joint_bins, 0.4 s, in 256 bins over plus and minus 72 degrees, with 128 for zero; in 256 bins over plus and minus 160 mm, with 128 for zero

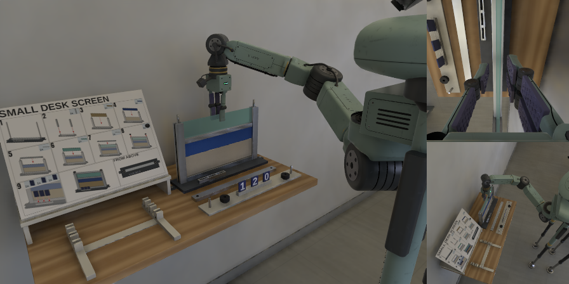R joints 39 109 -76 73 -75 108 -51, 797 1 1027, 0 0 -100, 100 0 0, 26. Torso joints 611. Base. Camera -51 633 1310, 77 -54 -34, -59 -81 -3

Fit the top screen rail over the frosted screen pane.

128 133 131 126 132 133 128 102 128 128 128 128
